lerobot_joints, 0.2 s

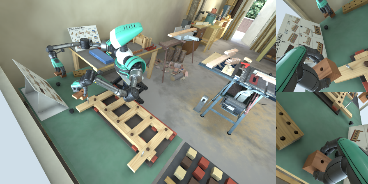R joints 102 38 -87 53 125 -90 -90, 607 -222 52, 1 0 -100, -27 96 0, 38, tips 15 20 124, 23 73 125, 6 73 125, -10 40 60, -21 40 54. L joints 82 52 -32 83 96 -99 -38, 559 288 199, 1 0 -100, -40 92 -1, 38, tips 15 -22 124, 24 -75 125, 6 -75 125, -10 -43 56, -22 -42 50. Torso joints 162. Base. Camera 703 1003 849, -51 -57 -65, -82 55 16
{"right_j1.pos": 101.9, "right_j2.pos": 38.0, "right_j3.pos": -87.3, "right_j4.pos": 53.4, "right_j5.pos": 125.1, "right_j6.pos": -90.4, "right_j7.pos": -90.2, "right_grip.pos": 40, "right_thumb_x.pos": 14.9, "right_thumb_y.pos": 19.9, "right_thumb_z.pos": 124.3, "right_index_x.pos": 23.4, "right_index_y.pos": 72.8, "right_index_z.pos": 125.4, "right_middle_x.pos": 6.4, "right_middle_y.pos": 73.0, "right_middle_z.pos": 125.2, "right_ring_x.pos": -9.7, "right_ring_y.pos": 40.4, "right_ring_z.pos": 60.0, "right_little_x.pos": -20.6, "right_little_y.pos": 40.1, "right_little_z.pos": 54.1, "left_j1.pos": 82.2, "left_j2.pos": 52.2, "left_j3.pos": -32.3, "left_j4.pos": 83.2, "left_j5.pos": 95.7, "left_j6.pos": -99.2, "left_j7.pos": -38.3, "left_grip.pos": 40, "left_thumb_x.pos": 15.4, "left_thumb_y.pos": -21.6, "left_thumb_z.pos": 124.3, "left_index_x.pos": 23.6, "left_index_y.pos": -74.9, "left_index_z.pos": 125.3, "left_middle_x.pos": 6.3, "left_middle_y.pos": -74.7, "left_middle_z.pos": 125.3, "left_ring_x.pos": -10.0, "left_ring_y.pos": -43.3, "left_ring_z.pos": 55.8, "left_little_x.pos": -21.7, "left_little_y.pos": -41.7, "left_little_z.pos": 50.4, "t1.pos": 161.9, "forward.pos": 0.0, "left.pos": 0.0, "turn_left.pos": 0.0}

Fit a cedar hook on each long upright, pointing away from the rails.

{"right_j1.pos": 103.9, "right_j2.pos": 38.8, "right_j3.pos": -85.9, "right_j4.pos": 59.5, "right_j5.pos": 125.0, "right_j6.pos": -89.9, "right_j7.pos": -84.0, "right_grip.pos": 24, "right_thumb_x.pos": 16.9, "right_thumb_y.pos": 40.9, "right_thumb_z.pos": 119.8, "right_index_x.pos": 22.5, "right_index_y.pos": 60.8, "right_index_z.pos": 123.4, "right_middle_x.pos": 5.9, "right_middle_y.pos": 62.6, "right_middle_z.pos": 122.2, "right_ring_x.pos": -9.8, "right_ring_y.pos": 40.9, "right_ring_z.pos": 58.2, "right_little_x.pos": -20.7, "right_little_y.pos": 40.0, "right_little_z.pos": 52.1, "left_j1.pos": 82.2, "left_j2.pos": 52.2, "left_j3.pos": -32.3, "left_j4.pos": 83.2, "left_j5.pos": 95.7, "left_j6.pos": -99.2, "left_j7.pos": -38.3, "left_grip.pos": 24, "left_thumb_x.pos": 17.0, "left_thumb_y.pos": -49.5, "left_thumb_z.pos": 116.3, "left_index_x.pos": 22.3, "left_index_y.pos": -61.1, "left_index_z.pos": 122.3, "left_middle_x.pos": 6.2, "left_middle_y.pos": -60.9, "left_middle_z.pos": 121.2, "left_ring_x.pos": -10.1, "left_ring_y.pos": -43.6, "left_ring_z.pos": 55.6, "left_little_x.pos": -21.0, "left_little_y.pos": -40.9, "left_little_z.pos": 51.0, "t1.pos": 162.0, "forward.pos": 0.0, "left.pos": -0.1, "turn_left.pos": 0.0}
